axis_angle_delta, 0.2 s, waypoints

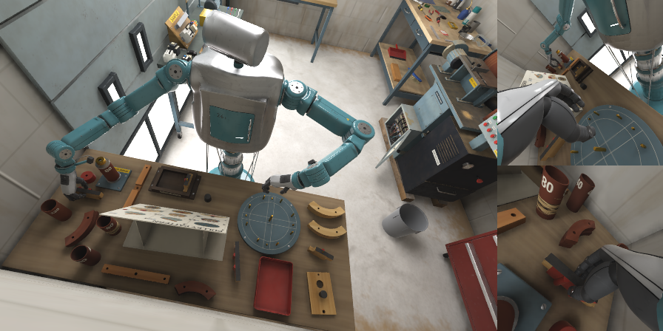R 493 -578 912, -21 0 -98, 98 1 -21, 21, tips 15 29 125, 21 64 126, 4 65 126. L 381 244 1062, 0 0 -100, 0 100 0, 44, tips 16 -18 124, 21 -77 126, 4 -76 125. Base. Camera 827 110 1877, -55 1 -83, -16 98 11

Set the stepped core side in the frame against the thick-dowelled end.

right position: 0.0 0.0 -0.6; rotation: -1.00 -0.03 0.09 0.1; gripper: 1.2; thumb: 0.0 0.4 0.0; index: 0.0 -0.7 0.0; middle: 0.0 -0.5 0.0
left position: 0.0 0.0 0.0; gripper: 4.4; thumb: 0.0 0.0 0.0; index: 0.0 -0.1 0.0; middle: 0.0 0.0 0.0
base: 0.0 0.0 0.0
